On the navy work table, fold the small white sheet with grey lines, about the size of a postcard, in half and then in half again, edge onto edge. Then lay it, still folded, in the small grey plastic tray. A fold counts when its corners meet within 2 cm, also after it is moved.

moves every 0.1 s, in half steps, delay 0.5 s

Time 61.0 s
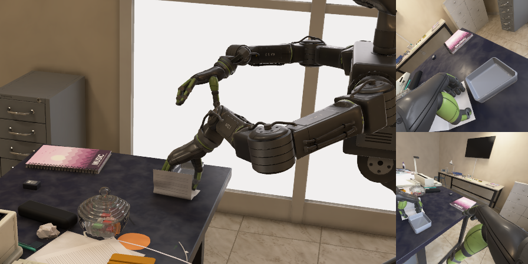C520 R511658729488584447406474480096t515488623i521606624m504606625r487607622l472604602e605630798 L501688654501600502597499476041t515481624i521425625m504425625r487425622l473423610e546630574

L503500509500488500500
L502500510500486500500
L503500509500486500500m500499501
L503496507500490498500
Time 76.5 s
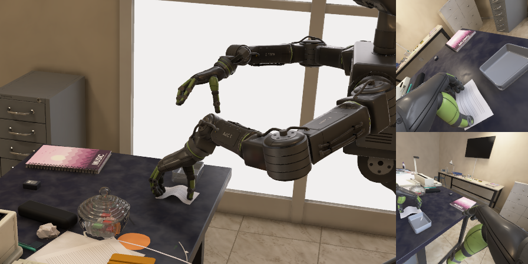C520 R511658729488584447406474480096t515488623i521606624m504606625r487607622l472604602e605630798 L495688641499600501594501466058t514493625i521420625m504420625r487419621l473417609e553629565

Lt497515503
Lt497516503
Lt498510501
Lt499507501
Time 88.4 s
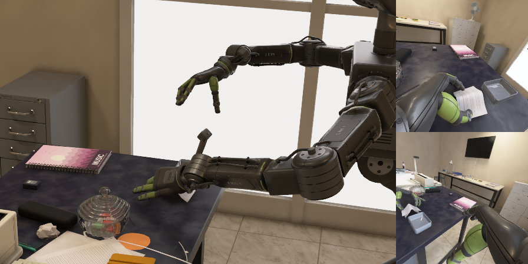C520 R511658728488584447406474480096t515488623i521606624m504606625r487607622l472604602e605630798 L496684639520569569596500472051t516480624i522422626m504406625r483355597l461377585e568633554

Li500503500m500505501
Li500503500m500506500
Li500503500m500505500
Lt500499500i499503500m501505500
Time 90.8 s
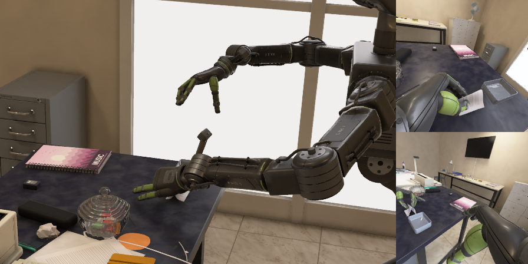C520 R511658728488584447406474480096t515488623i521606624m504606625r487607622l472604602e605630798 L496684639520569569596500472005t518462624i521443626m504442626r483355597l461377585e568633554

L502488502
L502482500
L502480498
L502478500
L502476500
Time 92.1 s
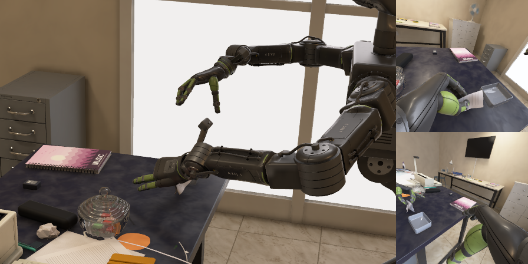C520 R511658728488584447406474480096t515488623i521606624m504606625r487607622l472604602e605630798 L496677639520569569596500472004t518463624i521443626m504445625r483355597l461377585e568631553

Lr502506506l505501502
Lr501506506l500502502
Lr498506505l497505505
Lr495507505l497505505
Lr495507505l497506505
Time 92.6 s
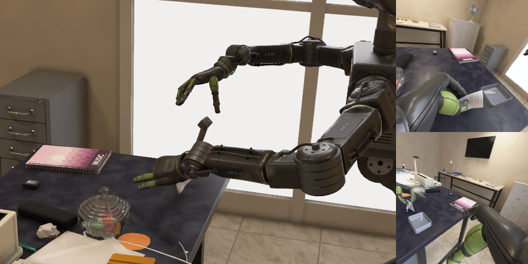C520 R511658728488584447406474480096t515488623i521606624m504606625r487607622l472604602e605630798 L496677639520569569596500472004t518463624i521443626m504445625r483358601l462377585e568631553

Lr496507505l497506505
Lr499507505l498506505
Lr500507504l498506504
Lr501507504l498506504
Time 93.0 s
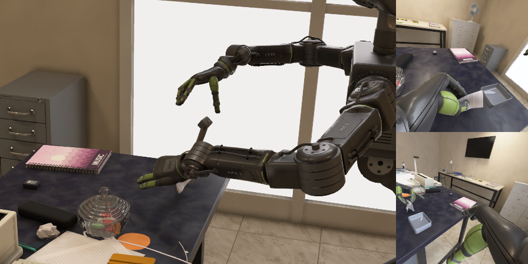C520 R511658728488584447406474480096t515488623i521606624m504606625r487607622l472604602e605630798 L496677639520569569596500472004t518463624i521443626m504445625r483366608l463381590e568631553

Lr501507504l498507504
L502496500498500502500t497499500i500508499m500505500r508520506l509519510
L502492500491506503500l515527510
L502486500483512505500t497498500i500509498m500506500
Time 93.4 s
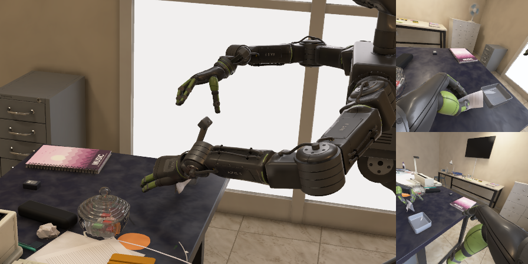C520 R511658728488584447406474480096t515488623i521606624m504606625r487607622l472604602e605630798 L496677639520569569596500472004t518462624i521443626m504445625r479375614l460388596e568631553

L502484500479516507500t498496500i500507498m500506500r502506500l506513502
L504484501479516507500t499497499m500505499r501505500l501507500
L502484498479516507500t500492497i499507498m500503498r500515500l500516500
L502486498479516507500t501483494i499510496m500506497r500525500l500526500e485482508
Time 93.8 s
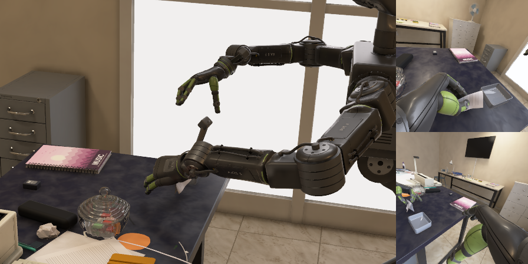C520 R511658728488584447406474480096t515488623i521606624m504606625r487607622l472604602e605630798 L496676639521571567596500471002t517464625i521446627m504447626r486395621l467409607e568630553

L504488501476518509500t501478492i498513494m500507496r500533500l500525500e482486511
L504490503474520510500i498512495r500536500e479492515
L504494503472522510500r500528499e477492517
L502494500470522510500i499513495
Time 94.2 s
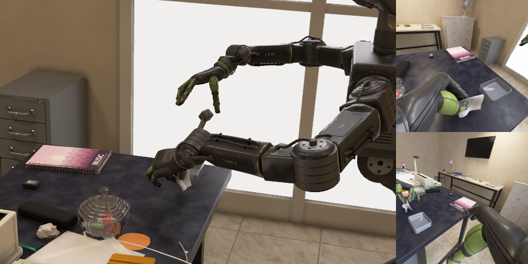C520 R511658728488584447406474480096t515488623i521606624m504606625r487607622l472604602e605630798 L497674638523581554592499461000t516465626i522450626m504451627r488402622l472423609e565628554

L504492501470522510500m502506497
L504492503470522510500r500502500
L504494503472520510500
L504494503472520510500
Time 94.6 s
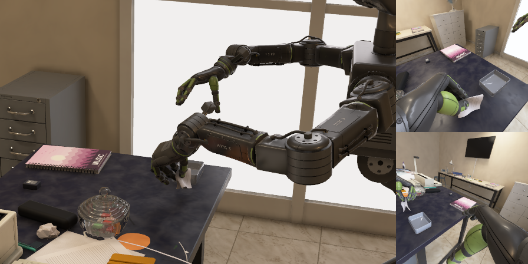C520 R511658728488584447406474480096t515488623i521606624m504606625r487607622l472604602e605630798 L497673638524590536586497449000t515463625i520449626m503452626r487442623l472450609e561626557

L506494501470522510500
L506494501470522510500
L506496503472522508500
L506496503472520508500
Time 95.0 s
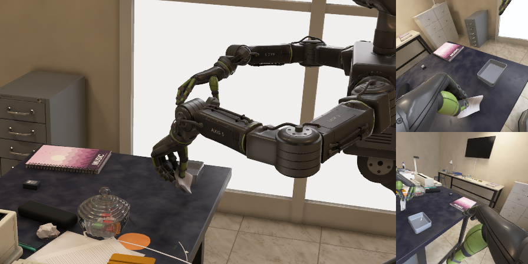C520 R511658728488584447406474480096t515488623i521606624m504606625r487607622l472604602e605630798 L497672637521597511577490437000t515463625i520449626m504451626r487453621l472451609e556624561

L506496501472520510500
L506496501470522510500
L506496501470522510500
L506496501472522510500
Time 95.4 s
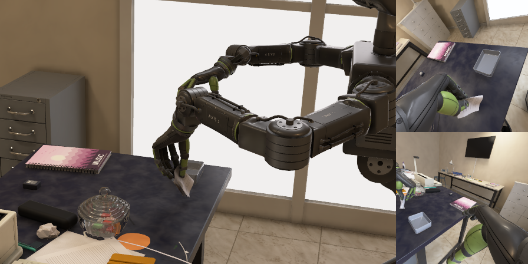C520 R511658729488584447406474480096t515488623i521606624m504606625r487607622l472604602e605630798 L498671636514598487567481429000t515463625i520449626m505451626r487453622l472451609e552622565

L506500499474520510500
L504502499474518508500
L504504499474518508500e485488520
L506504501474520508500
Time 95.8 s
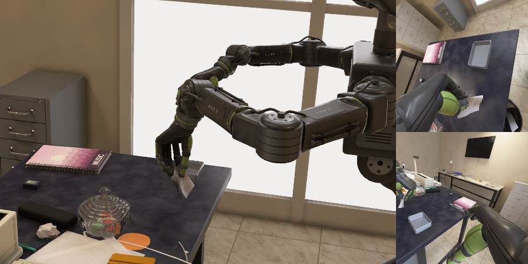C520 R511658729488584447406474480096t515488623i521606624m504606625r487607622l472604602e605630798 L498671636504594465557469424000t515463625i520449626m505451626r487453622l472451609e548620570

L506504499474520508500
L506504499476518509500
L506504499476518509500
L506504499474518508500
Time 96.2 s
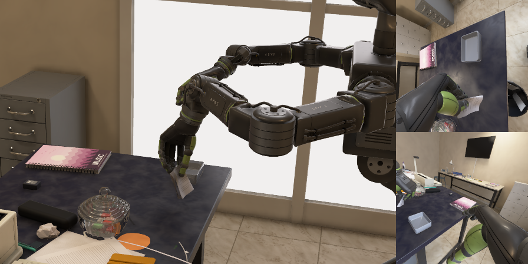C520 R511658729488584447406474480096t515488623i521606624m504606625r487607622l472604602e605630798 L498671635492585448549458424000t515463625i520449626m505451626r487453622l472451609e545618574

L507504497474518508500
L506504499477518507500
L504502499485510504500
L502498498496504501500
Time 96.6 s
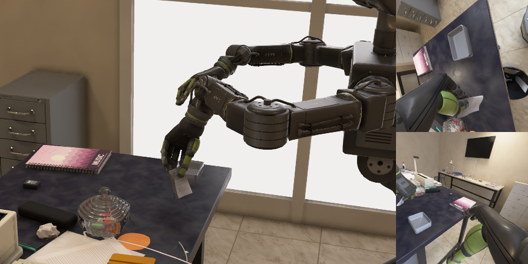C520 R511658729488584447406474480096t515488623i521606624m504606625r487607622l472604602e605630798 L499672634478573435541447426000t515463625i520449626m505451626r487453622l472451609e542617578

hold
hold
hold
hold
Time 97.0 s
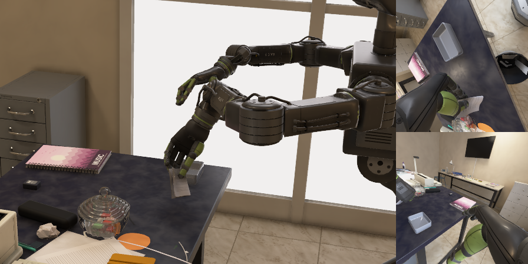C520 R511658729488584447406474480096t515488623i521606624m504606625r487607622l472604602e605630798 L499673634466559427535436432000t515463625i520449626m505451626r487453622l472451609e540617581

L500500498
hold
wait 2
L499518506496500499500
L494536511
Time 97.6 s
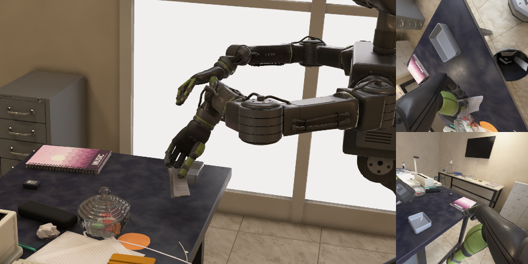C520 R511658729488584447406474480096t515488623i521606624m504606625r487607622l472604602e605630798 L499673634465559427534436432000t515463625i520449626m505451626r487453622l472451609e541617581

L494534513506500503500
L496522510519500509500
L499516506524500514500
L499514506524500514500
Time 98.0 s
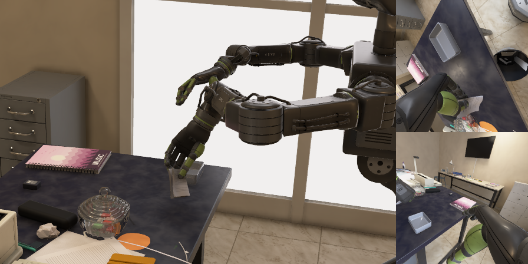C520 R511658729488584447406474480096t515488623i521606624m504606625r487607622l472604602e605630798 L499674634465558426534435432000t515463625i520449626m505451626r487453622l472451609e540618582

L499510506524502512500
L499508504526502512500
L500506502526500514500e524508465
L500506502526500514500
